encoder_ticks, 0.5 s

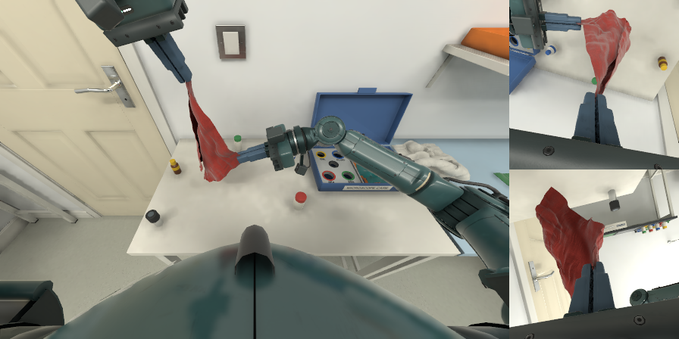R joints 53 38 -59 107 111 -47 -47, 422 31 191, -4 94 -33, -100 -4 1, 2. L joints 108 42 -69 104 100 -98 64, 448 131 377, 32 -23 -92, 9 97 -21, 2. Torso joints 347. Base. Head 0 48. Camera 108 0 493, 67 0 -74, 0 -100 0
2656,2478,1378,3267,3307,1510,1508,2,3276,2523,1265,3236,3190,933,2772,2,347,0,0,2048,2048,2594

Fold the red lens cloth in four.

2781,2504,1331,3310,3230,1416,1673,0,3286,2536,1243,3262,3194,896,2990,0,347,0,0,2048,2047,2593
